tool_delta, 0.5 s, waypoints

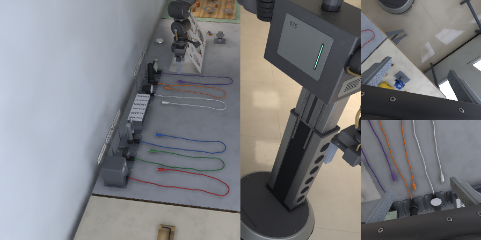R 3 909 1361, 0 100 -4, -15 -4 -99, 110. L 405 625 460, 0 100 0, 48 0 -87, 110. Camera 1956, 0 69 72, 100 0 0

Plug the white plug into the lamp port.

R503498506504499498500 L500500500500500500500
